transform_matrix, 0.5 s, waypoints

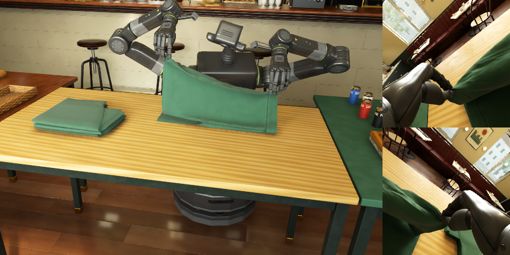R 382 -282 1030, 23 -5 -97, 95 -22 24, 0, tips 12 44 124, 21 46 124, 1 53 128, -12 47 121, -28 49 109. L 526 120 935, 24 -5 -97, -94 23 -24, 0, tips 17 -37 125, 22 -53 126, 8 -50 127, -12 -47 122, -28 -49 109. Base. Camera 1736 -259 1339, -91 5 -42, 5 100 2
right matrix: 0.223 0.947 0.232 0.382 0.975 -0.218 -0.048 -0.282 0.005 0.237 -0.972 1.030; gripper: 0.000; thumb: 0.012 0.044 0.124; index: 0.021 0.046 0.124; middle: 0.001 0.053 0.128; ring: -0.012 0.047 0.121; little: -0.028 0.049 0.109
left matrix: -0.232 -0.944 0.236 0.526 -0.973 0.226 -0.050 0.120 -0.007 -0.241 -0.971 0.935; gripper: 0.000; thumb: 0.017 -0.037 0.125; index: 0.022 -0.053 0.126; middle: 0.008 -0.050 0.127; ring: -0.012 -0.047 0.122; little: -0.028 -0.049 0.109
base: 0.000 0.000 0.000

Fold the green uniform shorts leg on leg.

right matrix: 0.215 0.947 0.240 0.405 0.977 -0.210 -0.046 -0.285 0.006 0.244 -0.970 1.030; thumb: 0.019 0.072 0.109; index: 0.019 0.031 0.117; middle: 0.005 0.039 0.120; ring: -0.012 0.047 0.122; little: -0.028 0.050 0.109
left matrix: -0.222 -0.947 0.234 0.548 -0.975 0.217 -0.047 0.119 -0.006 -0.239 -0.971 0.935; thumb: 0.019 -0.071 0.109; index: 0.019 -0.032 0.117; middle: 0.005 -0.040 0.121
base: -0.020 0.006 -0.006
